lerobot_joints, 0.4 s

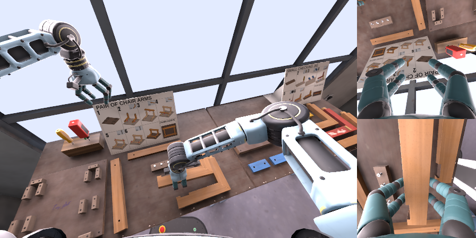R joints 82 13 -117 108 -107 64 86, 315 8 95, -1 3 -100, -97 -25 0, 38, tips 19 -27 130, 19 27 131, -19 27 131, -19 -27 131. L joints 117 51 -112 81 -74 92 121, 533 322 372, -1 0 -100, -7 100 0, 46, tips 19 31 131, 19 -31 131, -19 -31 131, -19 31 131. Torso joints 810. Base. Head 0 49. Camera 133 2 707, 66 0 -75, 0 -100 0
{"right_j1.pos": 82.2, "right_j2.pos": 13.0, "right_j3.pos": -116.7, "right_j4.pos": 108.3, "right_j5.pos": -107.5, "right_j6.pos": 64.4, "right_j7.pos": 86.3, "right_grip.pos": 34, "right_thumb_x.pos": 18.7, "right_thumb_y.pos": -26.6, "right_thumb_z.pos": 130.1, "right_index_x.pos": 18.6, "right_index_y.pos": 27.4, "right_index_z.pos": 130.9, "right_middle_x.pos": -18.6, "right_middle_y.pos": 27.4, "right_middle_z.pos": 130.7, "right_ring_x.pos": -18.6, "right_ring_y.pos": -26.6, "right_ring_z.pos": 130.5, "left_j1.pos": 116.6, "left_j2.pos": 51.2, "left_j3.pos": -111.6, "left_j4.pos": 80.7, "left_j5.pos": -73.7, "left_j6.pos": 92.3, "left_j7.pos": 120.5, "left_grip.pos": 41, "left_thumb_x.pos": 18.6, "left_thumb_y.pos": 31.3, "left_thumb_z.pos": 131.2, "left_index_x.pos": 18.6, "left_index_y.pos": -31.0, "left_index_z.pos": 131.3, "left_middle_x.pos": -18.6, "left_middle_y.pos": -31.1, "left_middle_z.pos": 131.3, "left_ring_x.pos": -18.6, "left_ring_y.pos": 31.1, "left_ring_z.pos": 131.2, "t1.pos": 809.7, "forward.pos": 0.0, "left.pos": 0.0, "turn_left.pos": 0.0, "pan.pos": 0.1, "tilt.pos": 48.7}

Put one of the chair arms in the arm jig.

{"right_j1.pos": 88.3, "right_j2.pos": 30.3, "right_j3.pos": -108.1, "right_j4.pos": 116.9, "right_j5.pos": -98.7, "right_j6.pos": 48.6, "right_j7.pos": 51.8, "right_grip.pos": 21, "right_thumb_x.pos": 18.6, "right_thumb_y.pos": 6.0, "right_thumb_z.pos": 114.8, "right_index_x.pos": 18.6, "right_index_y.pos": -20.2, "right_index_z.pos": 102.0, "right_middle_x.pos": -18.6, "right_middle_y.pos": -20.0, "right_middle_z.pos": 102.0, "right_ring_x.pos": -18.6, "right_ring_y.pos": 20.1, "right_ring_z.pos": 102.4, "left_j1.pos": 116.7, "left_j2.pos": 51.3, "left_j3.pos": -111.6, "left_j4.pos": 80.8, "left_j5.pos": -73.6, "left_j6.pos": 92.4, "left_j7.pos": 120.5, "left_grip.pos": 41, "left_thumb_x.pos": 18.6, "left_thumb_y.pos": 31.4, "left_thumb_z.pos": 131.3, "left_index_x.pos": 18.6, "left_index_y.pos": -31.3, "left_index_z.pos": 131.4, "left_middle_x.pos": -18.6, "left_middle_y.pos": -31.3, "left_middle_z.pos": 131.4, "left_ring_x.pos": -18.6, "left_ring_y.pos": 31.4, "left_ring_z.pos": 131.4, "t1.pos": 809.0, "forward.pos": 0.0, "left.pos": 0.0, "turn_left.pos": 0.0, "pan.pos": 0.3, "tilt.pos": 48.8}
